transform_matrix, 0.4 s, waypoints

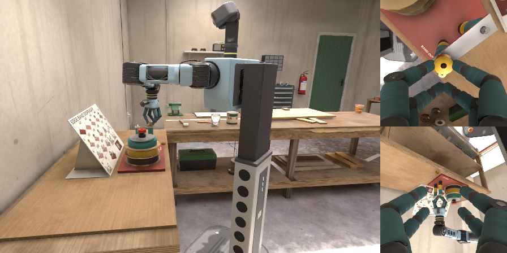R 389 -334 1166, 7 67 -74, -99 11 0, 46, tips 19 -31 131, 19 31 131, -19 30 131, -19 -31 131. L 469 121 1002, 0 0 -100, 100 9 0, 20, tips 19 18 130, 19 -19 130, -19 -5 126, -19 6 126. Base. Camera -480 1018 1322, 58 -77 -26, -80 -60 2
right matrix: -0.085 -0.994 0.070 0.389 -0.738 0.110 0.666 -0.334 -0.670 0.005 -0.742 1.166; gripper: 0.046; thumb: 0.019 -0.031 0.131; index: 0.019 0.031 0.131; middle: -0.019 0.030 0.131; ring: -0.019 -0.031 0.131
left matrix: -0.087 0.996 0.003 0.469 0.996 0.087 0.004 0.121 0.004 0.003 -1.000 1.002; gripper: 0.020; thumb: 0.019 0.018 0.130; index: 0.019 -0.019 0.130; middle: -0.019 -0.005 0.126; ring: -0.019 0.006 0.126
base: 0.000 0.000 0.000

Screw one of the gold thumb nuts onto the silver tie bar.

right matrix: -0.085 -0.994 0.070 0.389 -0.738 0.110 0.665 -0.334 -0.669 0.005 -0.743 1.166; middle: -0.019 0.030 0.130; ring: -0.019 -0.030 0.130
left matrix: 0.825 0.565 -0.003 0.452 0.565 -0.825 -0.001 0.129 -0.003 -0.001 -1.000 1.002; gripper: 0.006; thumb: 0.019 -0.003 0.121; index: 0.019 0.013 0.114; middle: -0.019 0.011 0.117; ring: -0.019 -0.010 0.116
base: 0.000 0.000 -0.001
